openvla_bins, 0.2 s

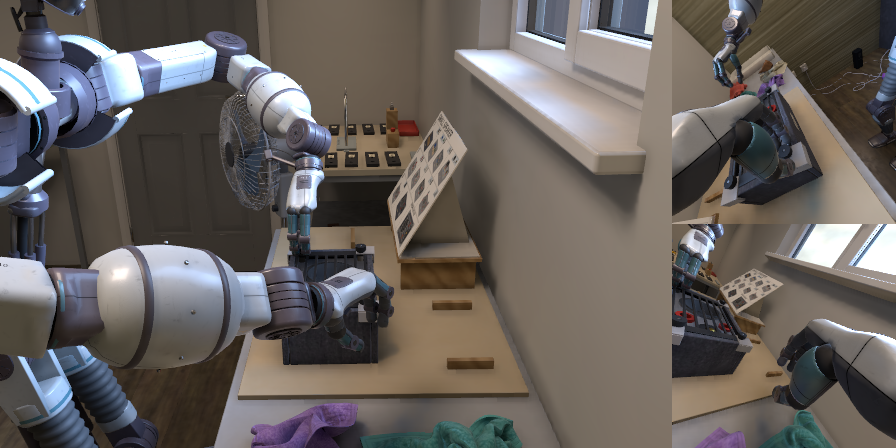R 50 175 1063, 34 69 64, 58 -69 43, 36, tips 21 29 153, 34 86 155, 9 86 154. L -80 46 1480, 3 94 34, 0 -34 94, 28, tips 22 -34 153, 34 -82 154, 9 -82 155. Base. Camera 1588, -3 -93 -37

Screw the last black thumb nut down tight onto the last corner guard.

128 128 128 128 128 128 78 128 128 128 128 128 128 128 128 128 128 128 128 128 127 128 59 128 128 128 128 128 128 128 128 128 128 128 128
